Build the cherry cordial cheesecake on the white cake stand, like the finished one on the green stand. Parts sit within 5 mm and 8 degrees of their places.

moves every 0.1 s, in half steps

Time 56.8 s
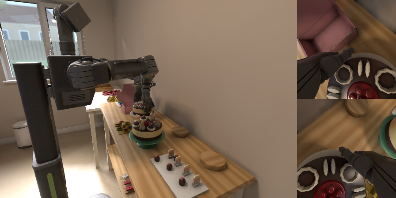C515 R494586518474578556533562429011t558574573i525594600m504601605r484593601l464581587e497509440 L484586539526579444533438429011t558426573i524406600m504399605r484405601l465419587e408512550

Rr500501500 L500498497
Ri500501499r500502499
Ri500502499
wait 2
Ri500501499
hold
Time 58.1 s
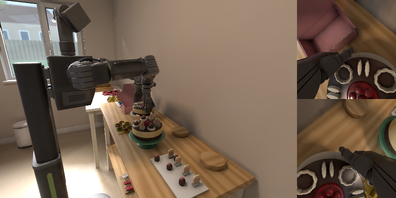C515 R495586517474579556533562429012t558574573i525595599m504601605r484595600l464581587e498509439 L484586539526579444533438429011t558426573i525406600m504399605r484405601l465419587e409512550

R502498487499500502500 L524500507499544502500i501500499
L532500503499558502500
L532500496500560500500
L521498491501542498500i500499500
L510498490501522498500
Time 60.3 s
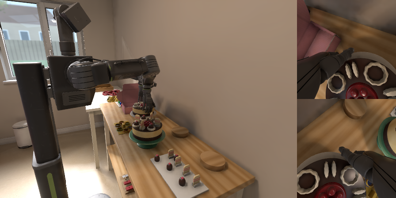C515 R495586515474579556533562429012t558574573i525595599m504601605r484595600l464581587e499509438 L490586537503579438504438422011t558426573i525406600m505400606r484405600l465419587e415515546

R502486494e502502501 L497484508500494500500e501488498
R503466490504500501500e509484484 L490464507496482499500m500499500e492470504
R503448490509500504500e514474473 L481446506491470499500m500498500e477458511
R500432490514500505500 L476430503487462498500e464456516
R499432492515500506500 L473432500485458497500
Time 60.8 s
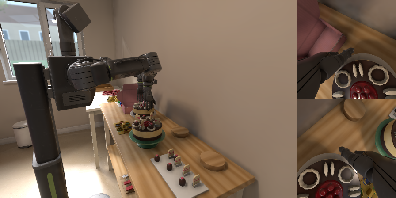C515 R496580515473577558533564431012t558574573i525595599m504601605r484595600l464581587e501504434 L488580539511577437513436424011t558426573i525406600m505399606r484405600l465419587e412508548

R500442493513500507500 L472442497485456497500
R500460493511500505500 L477460498488462496500
R501478496 L485478497493476500500
L494490498
hold
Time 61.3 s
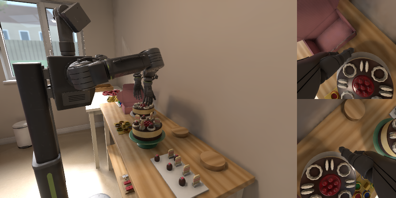C515 R496570514471571564530571436012t558574573i525595599m504601605r484595600l464581587e503501429 L484570539529571436530429436011t558426573i525406600m505399606r484405600l465419587e404505551

L500498497500500500500
hold
hold
Rt503493504i499499501r500499501
Rt504474516i498498503m500497500r501485503l502495502
Rt489447529i496495504m501493500r504456495l507477501
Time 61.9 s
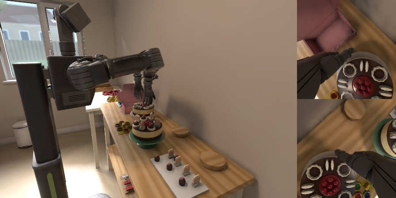C515 R496570514471571564530571436026t561558584i524594601m505599605r485584603l466577588e503501429 L484570539529571436530429436011t558426573i525406600m505399606r484405600l465419587e404505551

Rt459429526i496493504m501491500r506445470l515458486
Rt457443514i497495503m501493500r506460455l515461466
Rt469469502i499498501m500496500r503484465l505478465
Rt488485497i499500500r501497485l505495479
Rt492494498r500499494l503500493
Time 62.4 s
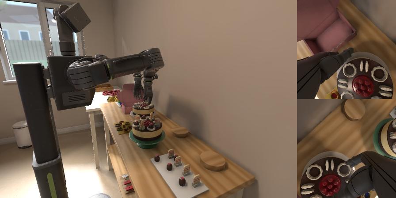C515 R496570514471571564530571436081t517491604i520586605m505590605r492533559l481533552e503501429 L484570539529571436530429436011t558426573i525406600m505399606r484405600l465419587e404505551

R500496497t495503500i500499500m500498500r500500497l502500497 L497498498
R501484496t496511501i501494500m500492500 L486498502
R501468491500496500500t499515501i501491500m500488500 L471496506500498500500
R509456467497486493500t499512500m500488500 L447494516500496500500
R518454437498472486500t500510500i500492499m500488500 L424490524500494500500
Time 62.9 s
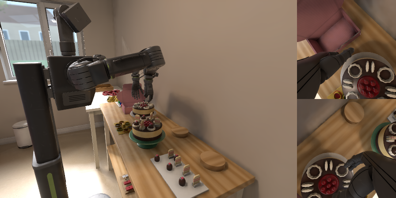C515 R497565511469572563534570437057t513506605i520575606m505576605r492533556l482533550e504499427 L479570541530571436531429436011t558426573i525406600m505399606r484405600l465419587e400504552

R530468406495458479500t500505500i500492500m500490500 L402488531501494498500
R537486386494448474500t500504500i500497500m500495500e525472407 L390488534500494500500e393496519
R541504377493444473500m500499500e522478400 L384488535500494500500e387498513
R542512373494442471500t500510499i499496500m500496499r500501498l500500499e519484395 L383488537500494500500
R542516373494442471500t500499500i500500499m500499500r500500499l500500501e515492390 L390490534500494500500
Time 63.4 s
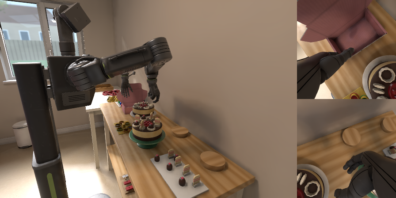C515 R505564487463580547568558455041t513515604i520568606m505568605r492534555l482533549e509493407 L456568549534571438533429438011t558426573i525406600m505399606r484405600l465419587e376504556

R539516373494442471500t501507499i500495499m500495499r500500499l500500499e509496388 L399492531
R539516373493442473500t500496500i500499500m500501500r500500501l500500501e503502386 L419492523500496500500
R539516373491442471500m500501500e497508384 L441494517
R539516373491444471500i500501500e490516377 L467496508
R539516373494444471500e482538367
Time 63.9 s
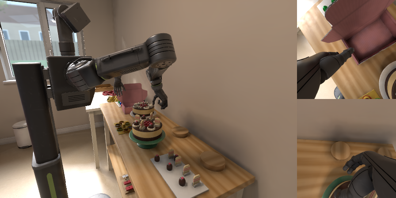C515 R513567462465589529590541484043t513512604i520567605m505568605r492534556l482533550e509493381 L442567554536570439535429439011t558426573i525406600m505399606r484405600l465419587e359507554

R539518373494444471500e472556357 L496498499
R539518373494442471500e459572355
R538518372494442471500e442578358
R538516372492442470500e427576364
R535516372492444470500e412572373
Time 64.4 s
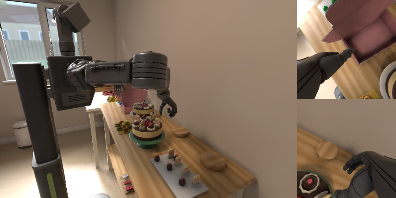C515 R523572432478597511595519527044t512511604i520567605m505568605r492534556l482533550e500507350 L441566554536571439535429439011t558426573i525406600m505399606r484405600l465419587e359507554

R535518372492444470500
R535526375493444473500
R535538380493446473500
R530564396493454475500
R525588414495462479500
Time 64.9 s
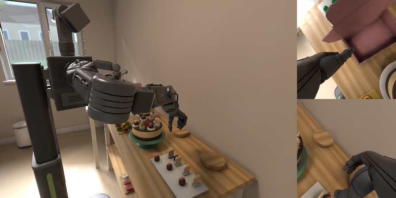C515 R531578409494600502581504558044t512511604i520567605m505568605r492534556l482533550e479520329 L441566554536571439535429439011t558426573i525406600m505399606r484405600l465419587e359507554

R515604444495474487500e491494491
R508606469e521488512
R501590488500494497500e535488520
R498568496e530494519
R497538498
